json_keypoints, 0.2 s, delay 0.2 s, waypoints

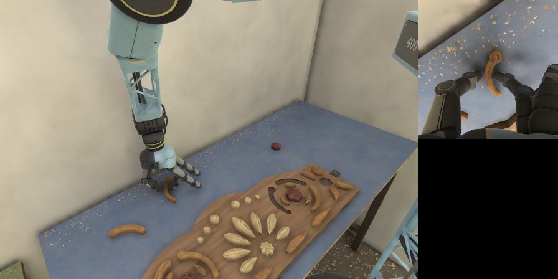R 719 -169 25, -3 -1 -100, -94 -34 3, 23, tips 0 -24 176, 30 122 159, 0 22 178, -30 119 162. Base. Camera 404 424 661, 19 -80 -56, -98 -21 -4
{"arm": {"points": [722.7, -167.0, 144.5, 739.2, -161.4, 23.9, 699.2, -176.0, 25.3], "thumb": [0.0, -24.4, 175.7], "index": [30.3, 122.4, 159.1], "middle": [0.0, 21.5, 177.9], "ring": [-30.3, 119.4, 161.6]}, "base": [0.0, 0.0, 0.000]}

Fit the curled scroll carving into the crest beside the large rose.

{"arm": {"points": [722.2, -167.1, 144.5, 728.5, -165.2, 24.2, 709.8, -172.3, 24.8], "thumb": [0.0, -15.9, 175.7], "index": [30.3, 124.9, 156.3], "middle": [0.0, 13.1, 178.0], "ring": [-30.3, 124.3, 157.3]}, "base": [0.1, 0.0, 0.001]}
